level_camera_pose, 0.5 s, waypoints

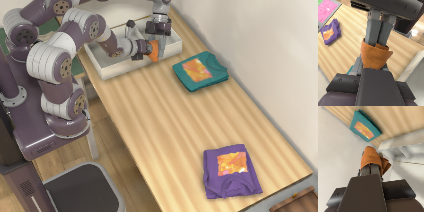R -31 1074 1160, 60 58 55, -79 53 31, 7. L -16 1103 1169, -11 75 -66, -80 33 51, 39. Base. Camera 1313, 0 78 63, 100 0 0
R492769540560558555421553531007 L496776542489575434420533551039 B500500500

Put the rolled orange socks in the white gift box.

R492769540559558556420553530000 L496776542489574434420533551033
